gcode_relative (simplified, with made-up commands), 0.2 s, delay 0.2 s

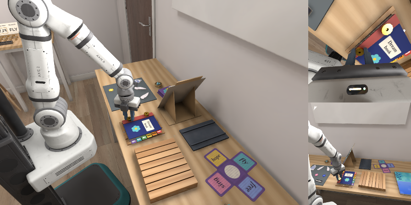R 339 -148 47, 0 1 -100, 51 -86 -1, 23. Base. Camera -20 -723 669, 53 58 -62, 73 -69 -2

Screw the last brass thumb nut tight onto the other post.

G91 G1 X0.0 Y0.1 Z0.0 A-0.4 B-0.2 C-16.3 S0.3
